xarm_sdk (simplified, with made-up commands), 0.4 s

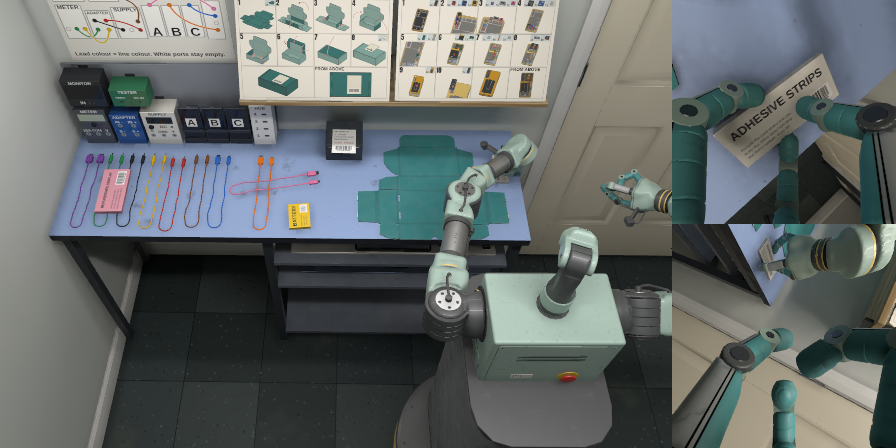R 479 -278 1016, 64 62 -45, 51 9 85, 10, tips 0 0 147, 16 10 109, -17 10 108. L 712 -61 820, 47 -1 -88, 88 -3 47, 36, tips 0 19 143, 28 -10 146, -28 -11 145. Base. Camera -622 443 2421, 57 1 -82, 1 -100 -1
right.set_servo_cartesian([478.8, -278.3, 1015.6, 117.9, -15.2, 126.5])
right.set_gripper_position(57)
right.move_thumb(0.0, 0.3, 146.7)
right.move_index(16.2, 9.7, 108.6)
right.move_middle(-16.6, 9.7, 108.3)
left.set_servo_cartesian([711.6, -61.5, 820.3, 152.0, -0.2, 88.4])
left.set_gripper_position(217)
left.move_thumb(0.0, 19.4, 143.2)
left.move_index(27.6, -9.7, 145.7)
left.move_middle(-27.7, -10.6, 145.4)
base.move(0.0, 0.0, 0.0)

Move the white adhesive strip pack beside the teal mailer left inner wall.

right.set_servo_cartesian([479.0, -278.4, 1015.4, 117.9, -15.2, 126.5])
right.move_index(16.3, 9.8, 108.5)
right.move_middle(-16.9, 9.8, 108.6)
left.set_servo_cartesian([695.9, -83.4, 819.5, 152.0, -0.2, 88.4])
left.set_gripper_position(130)
left.move_thumb(0.0, 19.1, 142.7)
left.move_index(13.4, -7.2, 141.1)
left.move_middle(-13.8, -8.3, 141.0)
base.move(0.0, -0.2, 0.0)
